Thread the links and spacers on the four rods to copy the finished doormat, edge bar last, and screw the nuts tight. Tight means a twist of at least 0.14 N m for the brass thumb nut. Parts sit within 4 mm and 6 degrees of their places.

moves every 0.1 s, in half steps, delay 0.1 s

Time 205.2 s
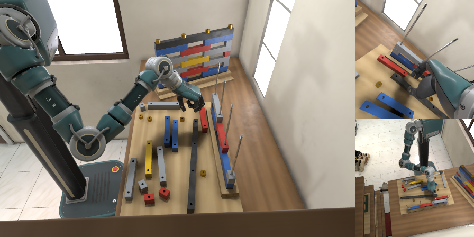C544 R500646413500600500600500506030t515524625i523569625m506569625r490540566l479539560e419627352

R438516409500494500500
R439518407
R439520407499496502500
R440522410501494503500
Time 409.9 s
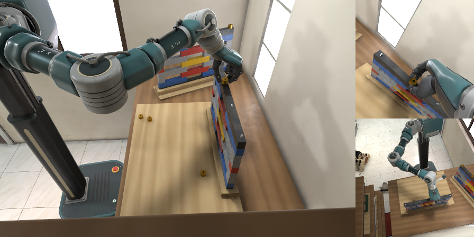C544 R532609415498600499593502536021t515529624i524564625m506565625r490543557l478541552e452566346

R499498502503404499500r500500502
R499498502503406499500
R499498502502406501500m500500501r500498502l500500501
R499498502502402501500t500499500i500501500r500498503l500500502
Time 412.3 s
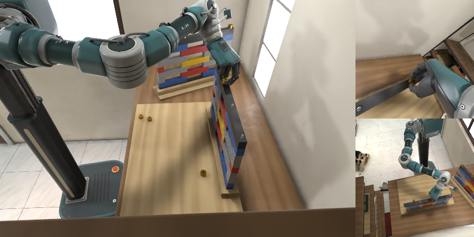C544 R533609415501600502551501414014t515533624i523562625m505562624r490543556l478542551e463566374

R495498502499586502500t501506498i500497499m500498499e511498595
R493498501497544501500t500501500i500501500m500501500
Rt501499500i500501500m500501500
R496498500t501498500i500502500m500501500
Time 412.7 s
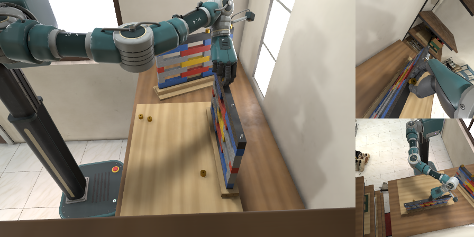C544 R532609415501600501514500401017t515531624i524563625m505563624r490543556l478542551e465565385

hold
hold
R496498503500460500500t500501500
R496498503502418501500
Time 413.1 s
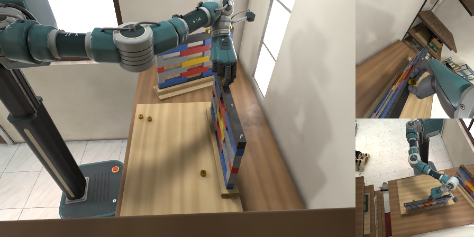C544 R533609415501600500523500403019t515530624i524564625m505564624r490543556l478542551e465565383

R495498497502398501500r500499501l500500501e484498397
R496500500500396500500
R496500503500396500500
R496498503500396500500t500500499e469500415
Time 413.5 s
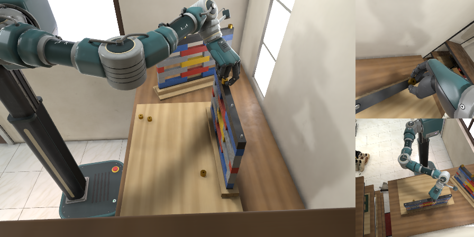C544 R532609415500600500582500443020t515530624i524565625m505564624r490542557l478542552e460565362

R496498503502398501500
R496498503502398501500
R497498501502398501500r500500502l500499501e469508444
R497498501502398501500t500500501
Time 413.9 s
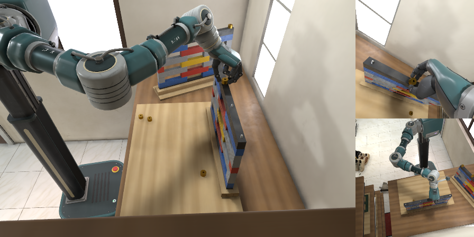C544 R532609415499600499599501512020t515530623i524565625m505564624r490542557l478542552e453566348

R499498502503400499500t500499501r500499502l500500501
R499498502503404499500l501500501
R499498502502406501500r500499501l501500501
R499498502502406501500r500500501
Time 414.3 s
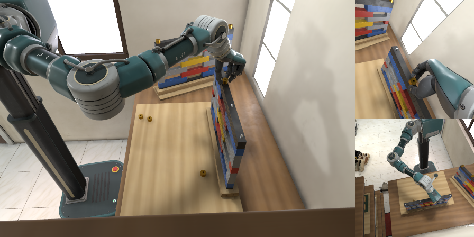C544 R532609414499600499569501573021t515529624i524565625m505564624r490541559l478541553e452569347

R498500504502404501500m500501500r500500502l500500501
R499498502502400501500m501501501r500499505l501498504
R496498503502424501500t500504500i500496500m501497501r500499506l501498506
R495498504501464498500
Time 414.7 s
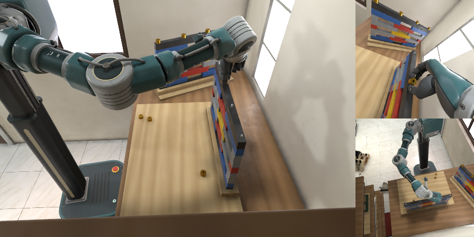C544 R532609415499600500512500599020t515529624i524564625m506564625r490540564l479540557e458570360

R496498500499494497500t500501500i500501500m500500499
R496498500498504499500t500505499i500500499m500500499r500500499l500500499
R497498501499530502500t501511497i499497499m500496498r500500497l500500497e492496477
R498498504498566499500t501516495i499493498m500493497
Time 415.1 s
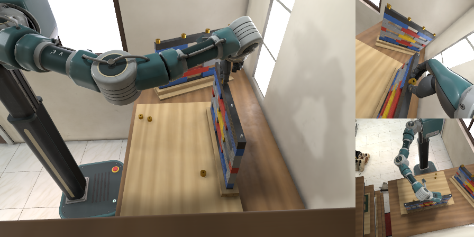C544 R532609415499600499516501599017t515531624i524562625m506563625r490540565l479539558e458570358

R495498502499590497500r500500497l501500497
R495498502501596498500t502515495i499493498m499492497r500500497
R496498503501594498500r500500497l501501498
R498498504501592498500t503514496r500500497l500500498
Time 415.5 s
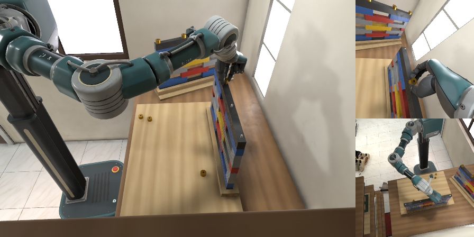C544 R532609414499600499572501569014t514533624i524562625m506562624r490540561l479540555e452568346

R498498504500592500500l500500498
R498498504500598500500r500501497l500500498
R498498504500606500500
R498498504499612497500
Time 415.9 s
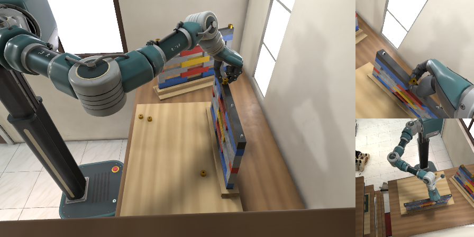C544 R532609415499600501600501507014t515533624i524562625m506562624r490541558l479540552e453566349

R499498502498616499500r499501499l500501499e539492579
R499498502498618499500
R499498502498618499500
R497498501500616500500t503515495m500494498r500501499l500501499e534500612
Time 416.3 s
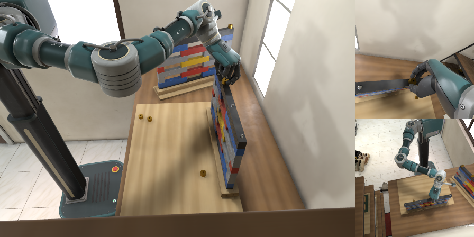C544 R533609415501600501573500432014t515533624i524562625m506562624r490542557l478541552e461566366

R497498501499616502500
R495498502499600502500t502509498i499496499m500496499
R495498502499560502500t500502500i500499500m500499500r500500501l500499501
R495498502499508502500t500499500i500501500m500501500r500499501
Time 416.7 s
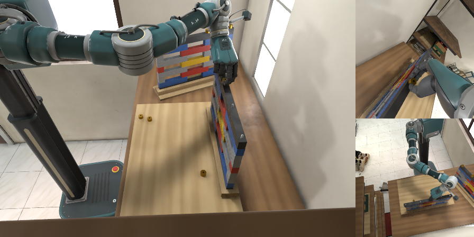C544 R533609415501600501516501401015t514532624i524562625m506562625r490542556l478541551e465566385

R496498500499452502500t500499500i500502500
R496498500500414500500t501498499m500502499e488494414
R496500500500400500500i500501500
R495500502500398500500
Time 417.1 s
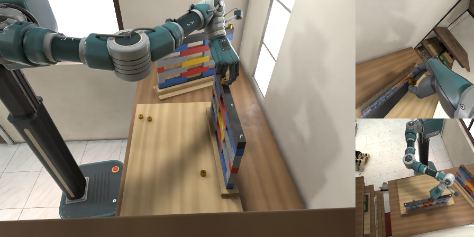C544 R532609415500600501560500420020t515529624i524564625m506564624r490541557l478541552e462565371

R496500503502396501500m500499500e471502408
R496498503502396501500i500499500m500499500
R496498503502396501500
R496500503502396501500e466508433
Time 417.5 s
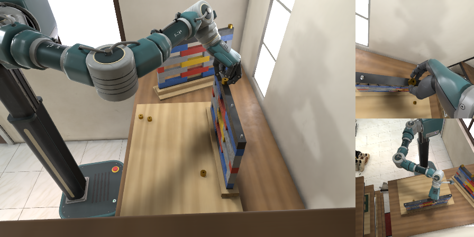C544 R532609415499600500598501481020t515529624i524564625m506564624r490541557l478541552e456566353

R496498503502396501500t500499501i500501500m500501501r500500501l501500501
R497496501503398499500
R499496502503402499500r500500501
R499498502503404499500
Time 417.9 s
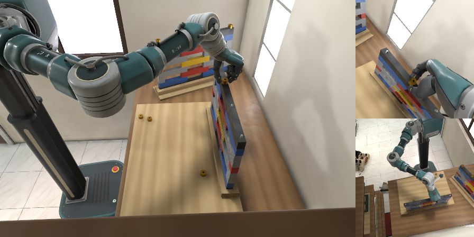C544 R532609414499600499586502550022t515528624i524565625m506565625r490541558l478541553e451567346

R499498502502406501500
R499500502502406501500r500500502l500500502
R498498504502402501500r500498503
R496498503503402499500t500503500i500498500m501498500r500499507l500498506
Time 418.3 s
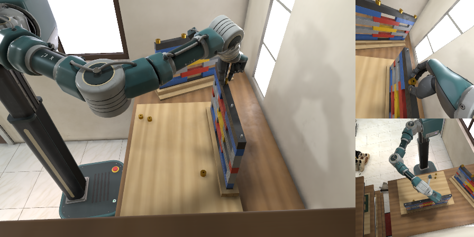C544 R532609414499600499536501593022t515528624i524565625m506565625r490541560l478541554e455571353

R496498503501434498500t500505500i500496500m501496500
Rt500502500i499500500m500499500
R496498500498500499500t501508498i499498500m499497499r500501500l501500500
R496498500500510500500t501514495i499495498m499495497r500500497l501501498e499492493
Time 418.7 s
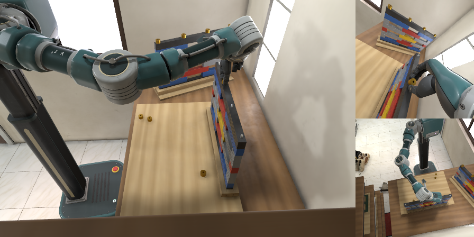C544 R532609414500600500509500600017t515531625i523563625m506563625r490540566l478539559e458570360

R497500501500540500500t501517494i499493497m500492496l501501497
R498498504498576499500t501512496i499495498m500493497r500500497
R495498502498594499500t501510497i499496499m500494498r500500497l501500498
R496496503501594498500t501511497r500500497l500500498
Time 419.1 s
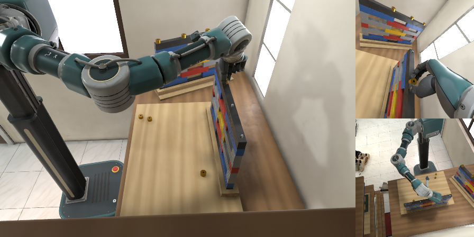C544 R532609414499600499550502586015t515532624i523562625m506562625r490540562l479540556e454569349

R498498504501594498500t501513497i499494499m500492498r500500497l500500498
R498498504501594498500t501514496i499493498m500491497r500501497l500500498
R496498503501594498500t501515495l500501498
R496498503500598500500r500501498l500501498
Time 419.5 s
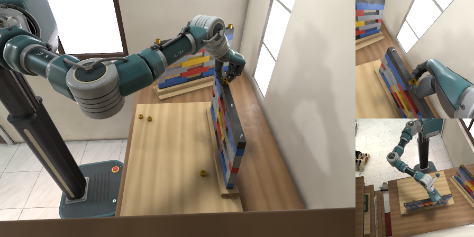C544 R532609415499600500593501538014t515532624i523561625m507562625r490541558l479540553e451566346

R498498504500608500500r500501498
R498498504498614499500
R499498502498616499500m499491496r499501499l500501499
R499498502498616499500e540496597
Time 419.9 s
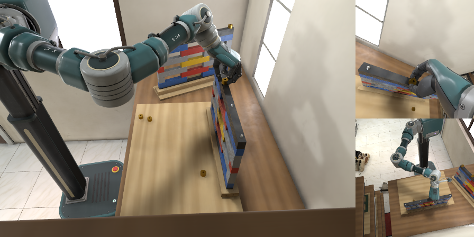C544 R532609415500600501592501462014t515532624i523561625m506562625r490542557l478541552e458566357

R499498502498618499500
R497498501498618499500
R497498501500616500500r500501499e525498624
R495498502499588502500t501507498i500497499m500496498
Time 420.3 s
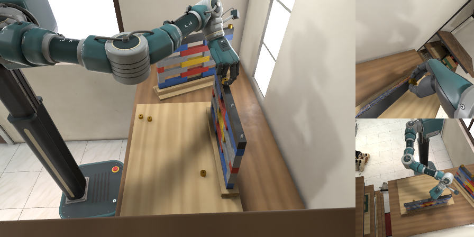C544 R533609415501600501534501406014t515532624i523561625m506562625r490543556l478542551e464566379

R495498502499546502500t501500500i500501500m500500501r500499500
R496498500500514500500t500499500m500501500r500499501
Rt500498500i500502500m500501500
R496498503500500500500i500502500m500502499
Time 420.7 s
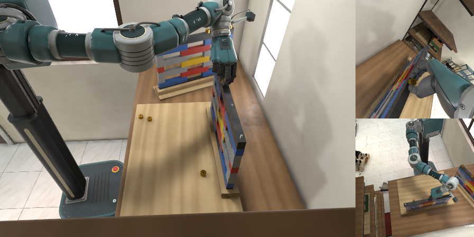C544 R532609415501600501514501401019t515529624i524563625m506563625r490542557l478542551e465565385

Rt500499500i500502500
R496498503i500501500
R497498501500474500500r500500502l500499501
R497498501500434500500i500501500r500499504l501498505
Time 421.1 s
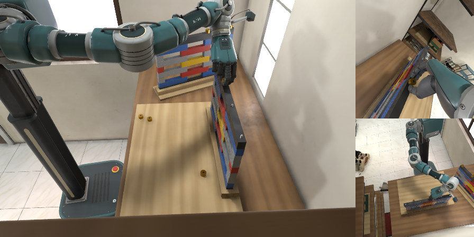C544 R533609415500600501520501402021t515529624i524564625m506565625r490542557l478541551e465565384

R496500500500406500500r500499503
R494500499500398500500t500499500r500499506l500499502e481498403
R495500502500398500500l500500502
R496498503502398501500r500500504
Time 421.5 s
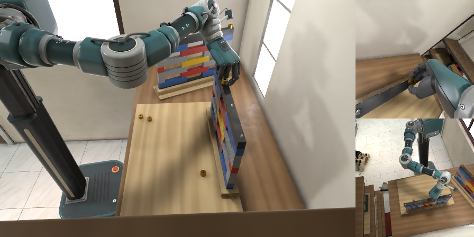C544 R532609415500600500578500437022t515528624i524565625m506565625r490540564l478539556e460565364

R496498503502398501500r500500502e468500418
R496498503502398501500l500500502
R496498503502396501500r500500501
R497498501502396501500
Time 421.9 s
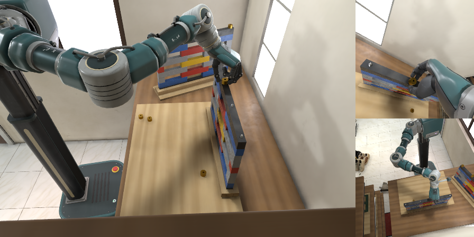C544 R532609415498600500600502506022t515528624i524565625m506565625r490540566l478539558e454566349

R500498500503400499500l501500501
R500496500503404499500
R499498502502406501500
R499498502502408501500e515512527
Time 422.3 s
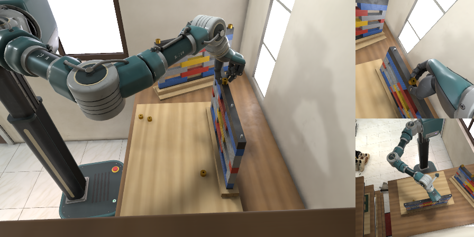C544 R532609414499600499573502568023t515528624i524565625m506565625r490540566l479539559e452569346

R498498504502406501500
R499498502502402501500
R496500503502410501500t500504500i500498500m501497500
R496498503501446498500t500505500i500497500m501496500
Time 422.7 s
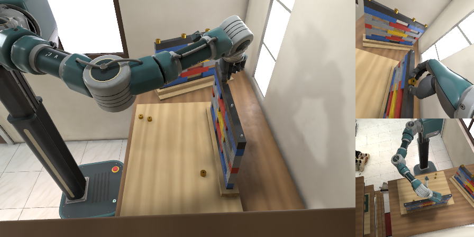C544 R532609414499600500516501599021t515529624i524565625m506565625r490540566l479539559e458570358

R496498503499484497500m500496500
R496496500498502499500t501500500i500497501
R496498500500516500500t501506498i499500500
R497500501500550500500t501512497i499497499m500495498r500500497l500500498e479500454
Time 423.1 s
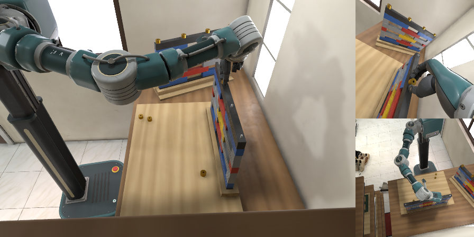C544 R532609415500600499512501599017t515530625i524562626m506562625r490540566l479539559e458570359

R497500501498584499500t502518494i499495497m500493496
R495498502498596499500i499494498m500493497r500500497l501500497
R495498504501594498500i499492498m499491497r500500497
R497498505501592498500t501514496r500500497l501501498
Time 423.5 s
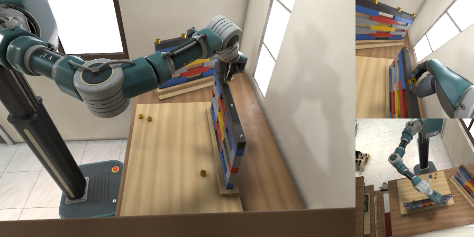C544 R532609414499600499567501574014t515534624i523563625m506563625r490540562l479539556e452569347

R497498505501592498500m499490496r500500497l500500498
R498498504500594500500m500491496r500500497l500500498
R498498504500602500500
R498498504500612500500t502516495r500501497l500501498
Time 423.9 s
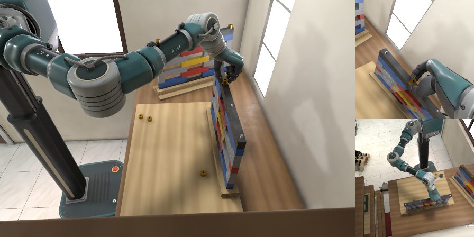C544 R532609415499600501599501516014t515533624i523561625m506562625r490540559l479540553e453566348

R498498504498616499500
R498498504498616499500e539492586
R497498501498616499500i499494498r500501499l500501499
R497498501498618499500
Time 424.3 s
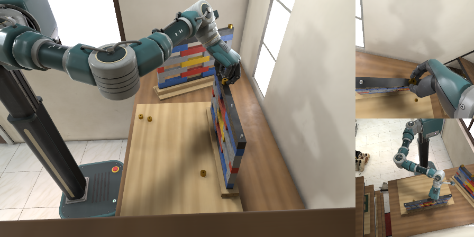C544 R532609415500600502579501439014t514533624i523561625m506562625r490541557l478541552e460565363

R497498501499618502500
R497498501499612502500t503512496i499496498m500493497r500501499e522498622
R495498502499578502500t502505499i500498500m500497499r500501500
R493498501497532501500t501500500i500501500m500499500r500499500
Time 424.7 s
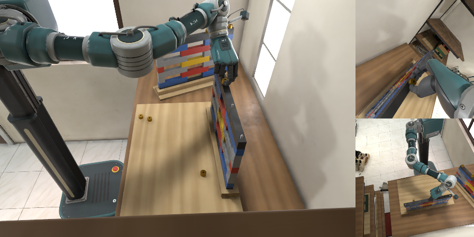C544 R533609415501600501518501402015t512532624i524561625m507563626r490542556l478542551e465565384

R493498501499470502500t502499500i500502500m500500499
R496498500499422502500t502498500i500502500m500501499
R496498500500398500500t501498500i500502500m500502500
R495498502500392500500t500498500m500502500e475496397
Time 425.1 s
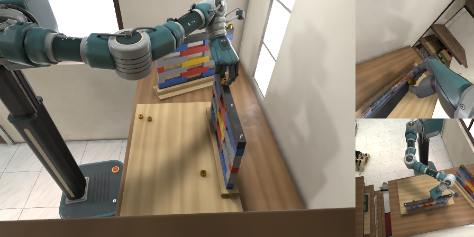C544 R532609415500600501556500417020t514529624i524564625m507565625r490541556l478542551e463566372

R496500503502390501500
R498500504502390501500r500499502l500499502
R496500503502390501500t501499500r500499505l500499503e463508418
R496498503502390501500i500501500
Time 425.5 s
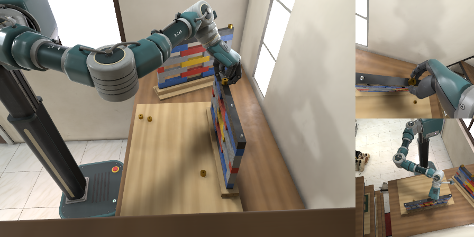C544 R532609415499600500598501481022t514528624i524565625m507566625r491540559l478541553e456566353

R497498501502394501500r500500503l501499505
R497500501503400499500r500500502e479502463
R499500502503404499500r500500502l500499504
R499496502503408499500r500500502l500500502
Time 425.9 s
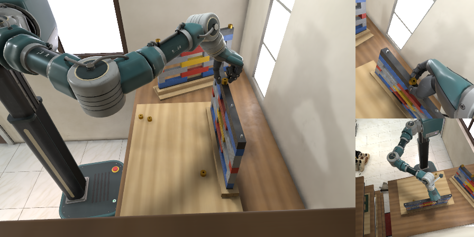C544 R532609415499600499586502550023t515528624i524566625m507566625r491540563l479539558e451566345

R499496502502408501500r500500502l500500501
R499498502502408501500r500500502
R498498504503410499500
R496498503503438499500r499500501l500500501
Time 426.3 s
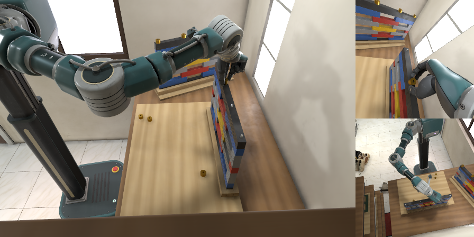C544 R532609415499600499539501592023t515528624i524566625m507566625r491540565l479539559e455570352

R496498503501472498500
hold
hold
hold
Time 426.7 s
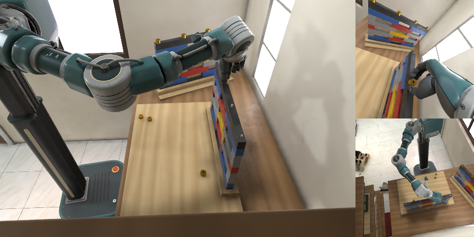C544 R532609415500600500527500596023t515528624i524566625m507566625r490540566l478540560e456570354

hold
R499500502
hold
hold
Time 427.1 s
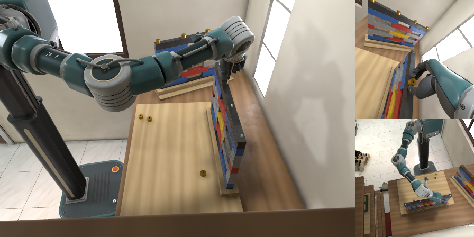C544 R532609414500600500527500596023t515528624i524566625m507566625r490540566l478540560e456570354

R497498501
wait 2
R498500504500522500500t500499500i500501500m500501500e491492484
R499500502501542498500t500503500i500498500m500498500
R498500499501534498500t500505500i500496500m500495500
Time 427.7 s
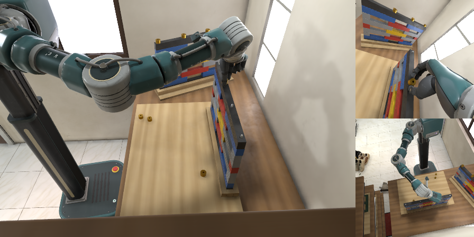C544 R533609415500600500541500591023t515528624i524566625m507566625r490540566l478540560e454569351

R497500501
Rt500505500i500496500m500495500
R498502504500502500500t501500500i500501500m500495500
R496500503500512500500t501502499i499500500m499500500
